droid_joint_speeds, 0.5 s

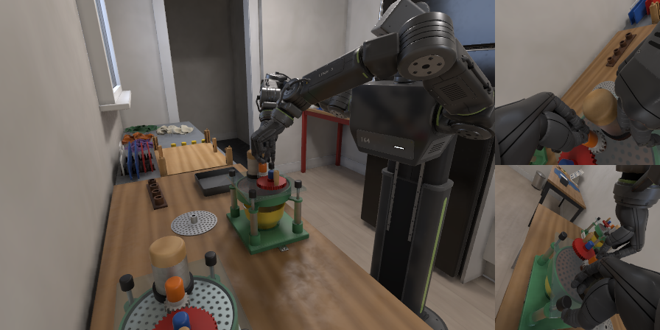R joints 128 71 -124 131 94 -48 10, 420 -189 197, 1 0 -100, 67 74 0, 31, tips 13 18 105, 20 61 105, 5 61 105, -9 33 55, -18 33 50. L joints 124 1 -116 94 86 -51 76, 500 -120 224, 0 -1 -100, -93 38 -1, 0, tips 12 -34 105, 20 -40 105, 5 -40 104, -8 -35 47, -18 -35 43. Torso joints 693. Base. Camera 917 503 480, -48 -81 -34, -85 52 -5

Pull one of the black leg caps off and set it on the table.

[-0.08, 0.00, -0.03, 0.00, -0.10, 0.05, 0.02, 0.81, 0.000, 0.016, 0.000, 0.000, -0.016, 0.002, 0.000, -0.016, 0.000, 0.000, 0.000, 0.000, 0.000, 0.000, 0.000, 0.00, 0.00, 0.00, 0.00, 0.00, 0.00, 0.00, 1.00, 0.000, 0.000, 0.000, 0.000, 0.000, 0.000, 0.000, 0.000, 0.000, 0.000, 0.000, 0.000, 0.000, 0.000, 0.000, 0.000, 0.000, 0.000, 0.000]
